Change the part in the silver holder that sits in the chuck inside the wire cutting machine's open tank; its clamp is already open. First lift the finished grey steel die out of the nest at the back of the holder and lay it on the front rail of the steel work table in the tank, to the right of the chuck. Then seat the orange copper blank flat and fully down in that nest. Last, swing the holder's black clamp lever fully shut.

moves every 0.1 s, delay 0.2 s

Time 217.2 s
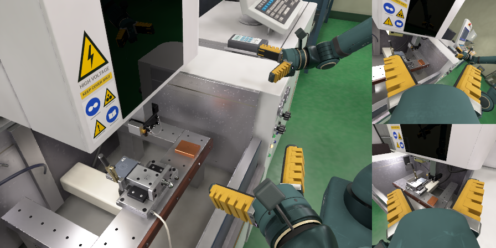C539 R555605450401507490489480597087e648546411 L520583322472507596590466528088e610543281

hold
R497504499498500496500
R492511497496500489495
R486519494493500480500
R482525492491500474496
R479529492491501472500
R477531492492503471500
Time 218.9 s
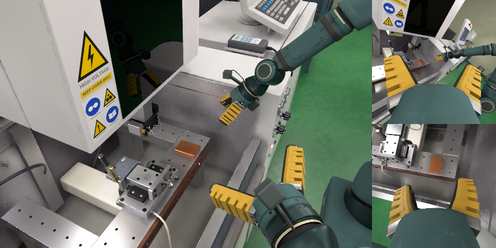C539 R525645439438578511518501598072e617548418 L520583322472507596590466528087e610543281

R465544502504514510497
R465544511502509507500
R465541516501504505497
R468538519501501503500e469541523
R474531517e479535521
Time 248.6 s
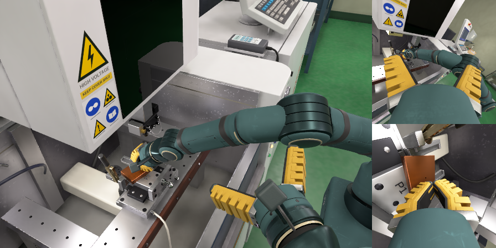C539 R457667409439570536440429536000e553590361 L521583322472507596590466528087e610543281

R496507501500489500500
R497506501500494500500
R498506500500497500500
hold
R498506500500499500500
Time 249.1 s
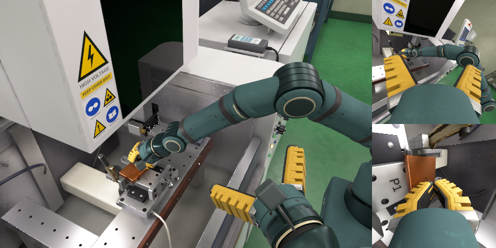C539 R455667410432569524435428523000e554584379 L521583322472507596590466528087e610543281

hold
hold
R499501500
R500496498500501500500
R505494487499508499500
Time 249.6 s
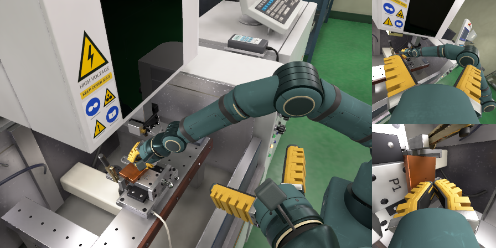C539 R455667410432569523434428522000e554584380 L521583322472507596590466528087e610543281

R512495475499515497500
R512498476500511498500
R508502487500504499500
R505508497
R501508499 L500500501
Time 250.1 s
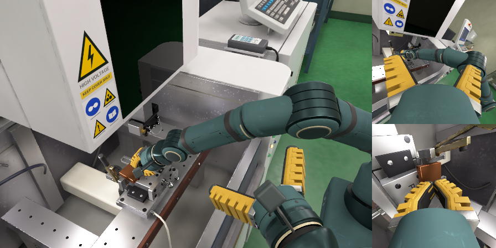C539 R459666402438572532436430533000e556585362 L520583322472507596590466528087e610543281

R496505500500500501500
R492502504
R491501508501500501500
R491500508
R491500506501500501500
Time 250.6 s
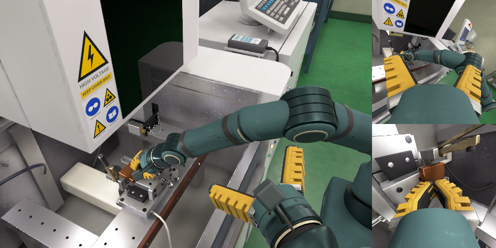C539 R458668403438572532437430533000e554587362 L520583322472507596590466528087e610543281

R491500505501500502500
R492501505
R492501504500500501500
R493502504500500501500
R494502503
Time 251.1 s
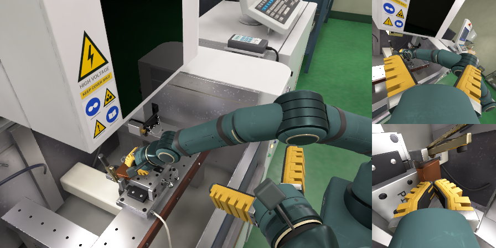C539 R453668406436569533438428532000e552590363 L520583322472507596590466528087e610543281

R494501503501500501500
R494501503
R494502503
R495501503500500501500
R496501502
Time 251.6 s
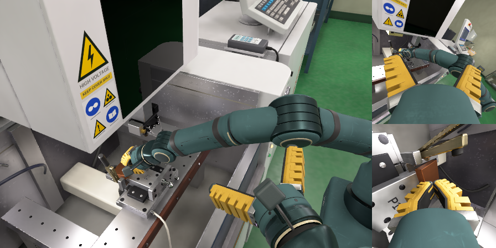C539 R450669407435568534439427532000e550594365 L520583322472507596590466528087e610543281

R496501502
R495503503501500501500
R493504504
R494506503
R497506502
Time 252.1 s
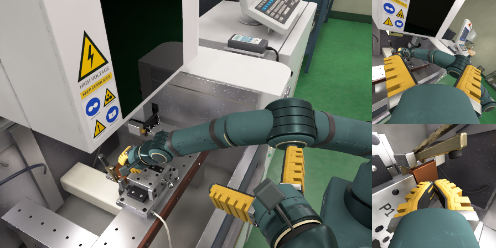C539 R447670409434567535441426531000e549596366 L520583322472507596590466528087e610543281

R499505501
hold
hold
R503497499501500501500
R506489494502500503500
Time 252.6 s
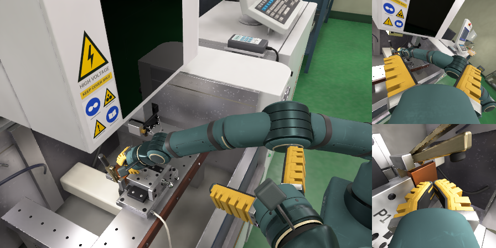C539 R446671409434567535441425531000e548599367 L520583322472507596590466528087e610543281

R509477483502500505500
R512470471502500505500
R512466464503500506500
R509466459504500506500
R501468456504500506500
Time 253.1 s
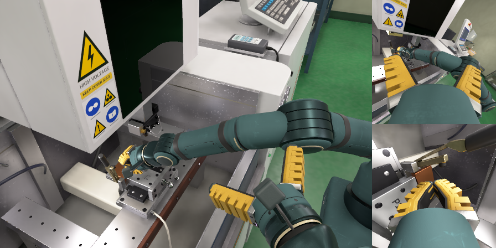C539 R450660400429561536446420528000e553592358 L520583322473507596590466528087e610543281

R491473456504500506500
R478477460504501507500
R468481469503501507500
R463490491502500504500
R462497511
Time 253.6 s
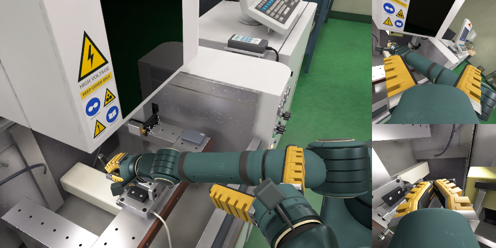C539 R446645378423549541457413523000e561596335 L520583322472507596590466528087e610543281

R477499520501500501500
R494497519
R506494518
R510494521
R512496525
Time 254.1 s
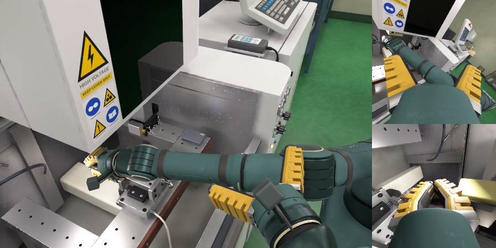C539 R434642383421546542459411521000e553607342 L520583322472507596590466528087e610543281

R514499527
R515502528499500499500
R515505530498500497500
R515509532498500496500
R514513531498500496500
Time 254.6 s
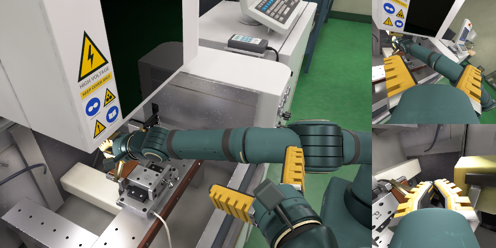C539 R441641397422547541459412522000e555595348 L520583322472507596590466528087e610543281

R512518527498500496500
R511521523498500496500
R509522520498500496500
R507523517498500496500
R506523513498500497500
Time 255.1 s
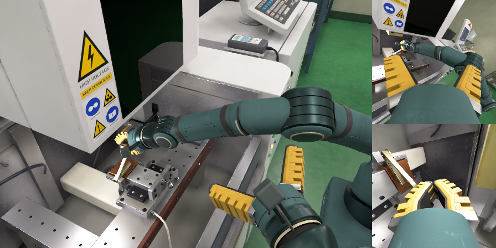C539 R448650412425554539452416525000e554587362 L520583322472507596590466528087e610543281

R504522510498500498500
R503519507499500498500
R502516505499500498500
R501514503499500498500
R501515503499500498500
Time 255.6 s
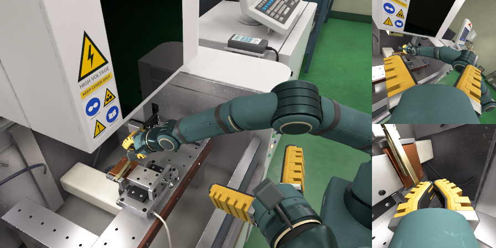C539 R450662418428558538448419527000e552589370 L520583322472507596590466528087e610543281

R501515502
R501511501
R500505500
R500506500
hold
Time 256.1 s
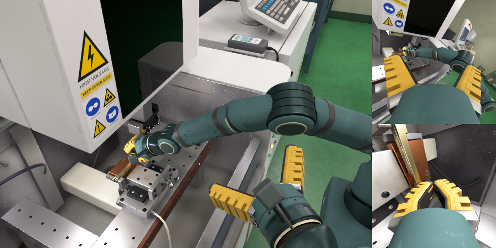C539 R450667419429560537447420528000e550592372 L520583322472507596590466528087e610543281

hold
hold
R502498498
R504491494
R511480487
R520471481500500499514
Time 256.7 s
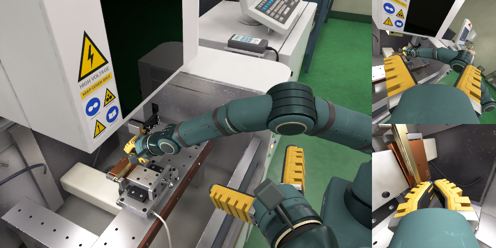C539 R451667419429560537447420528000e550591372 L520583322472507596590466528087e610543281

R528470476500500499509
R533474475500500499540
R538477475499500499535
R541478476500501499540
R540481478500501500540
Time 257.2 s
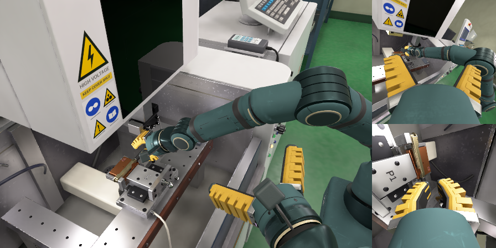C539 R463654408429561536446421528016e561576363 L520583322473507596590466528087e610543281

R535485481500500500540
R526489487500500499540
R517493492500501499530
R509497496
R503499498500500500500
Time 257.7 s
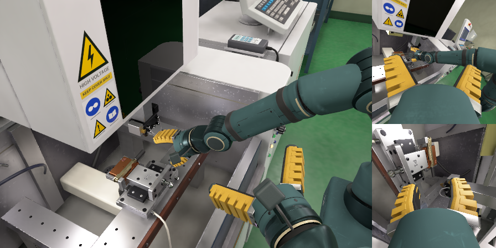C539 R482644397430561536445421528057e578563353 L520583322473507596590466528087e610543281

hold
hold
hold
hold
hold
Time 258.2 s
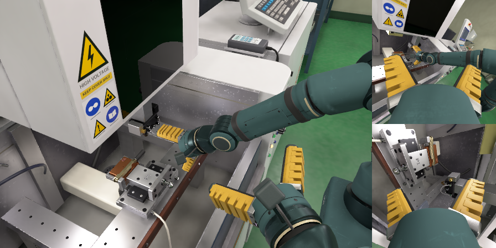C539 R485643396430562536445421528087e580561352 L520583322472507596590466528087e610543281

hold
hold
hold
hold
hold
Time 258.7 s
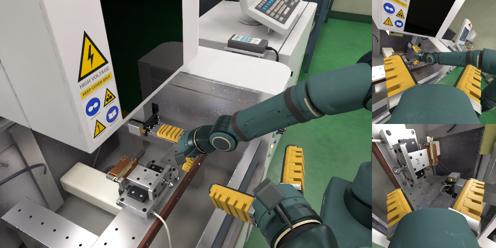C539 R485643396430562536445421528088e580562352 L520583322472507596590466528087e610543281

hold
hold
hold
hold
hold
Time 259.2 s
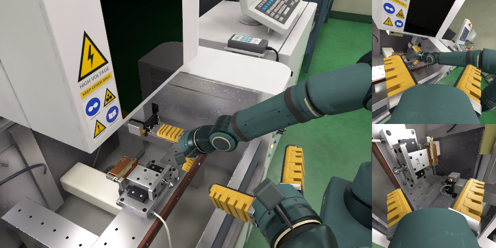C539 R485643396430562536445421528088e580562352 L520583322472507596590466528087e610543281

done
